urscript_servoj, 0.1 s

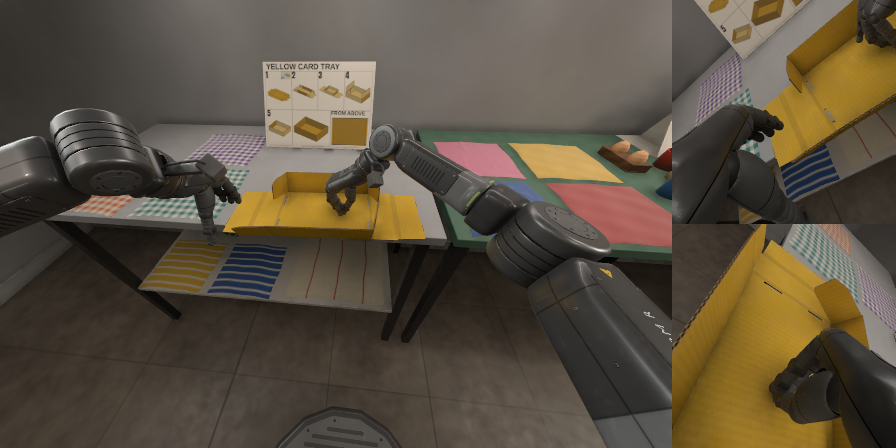R joints 93 7 -76 51 101 -68 -43, 615 52 857, 0 0 -100, 13 99 0, 0, tips 13 41 123, 21 47 124, 4 49 125, -12 51 122, -28 90 109. L joints 116 70 -89 126 72 -81 59, 466 277 956, 1 0 -100, -100 -5 -1, 96, tips 16 13 123, 21 -106 124, 4 -106 125, -13 -106 122, -28 -104 102. Torso joints 183. Base. Head 6 36. Camera 159 10 1267, 70 9 -71, 10 -99 -2
servoj([1.6254, 0.1249, -1.3286, 0.8973, 1.7712, -1.1892, -0.7550]) # right
rq_move(255) # right
set_thumb([0.013, 0.041, 0.123]) # right
set_index([0.021, 0.047, 0.124]) # right
set_middle([0.004, 0.049, 0.125]) # right
set_ring([-0.012, 0.051, 0.122]) # right
set_little([-0.028, 0.090, 0.109]) # right
servoj([2.0245, 1.2246, -1.5522, 2.1934, 1.2644, -1.4065, 1.0354]) # left
rq_move(0) # left
set_thumb([0.016, 0.013, 0.123]) # left
set_index([0.021, -0.106, 0.124]) # left
set_middle([0.004, -0.106, 0.125]) # left
set_ring([-0.013, -0.106, 0.122]) # left
set_little([-0.028, -0.104, 0.102]) # left
set_torso([0.183])
set_base([0.000, 0.000, 0.0000])
set_head([0.1064, 0.6272])

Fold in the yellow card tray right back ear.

servoj([1.6107, 0.1219, -1.3324, 0.8927, 1.7681, -1.1787, -0.7640]) # right
set_thumb([0.016, 0.054, 0.119]) # right
set_index([0.021, 0.044, 0.122]) # right
set_middle([0.004, 0.047, 0.124]) # right
servoj([2.0564, 1.3121, -1.5526, 2.3227, 1.2939, -1.4371, 1.0703]) # left
set_little([-0.028, -0.104, 0.103]) # left
set_base([0.000, 0.000, -0.0003])
